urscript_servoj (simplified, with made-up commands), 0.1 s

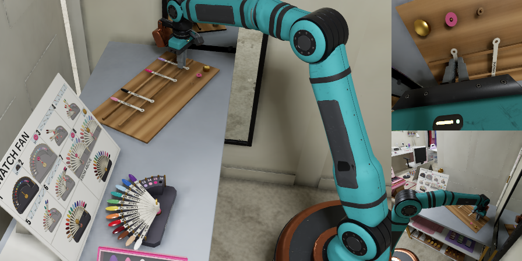R joints 55 26 82 0 71 -18, 545 -691 793, 0 0 -100, 61 80 0, 8. Camera 697 738 1729, -11 -74 -66, -99 12 3
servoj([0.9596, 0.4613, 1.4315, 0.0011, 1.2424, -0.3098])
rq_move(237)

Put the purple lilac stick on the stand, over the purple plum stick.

servoj([0.9529, 0.4380, 1.3991, 0.0010, 1.2974, -0.3030])
rq_move(255)
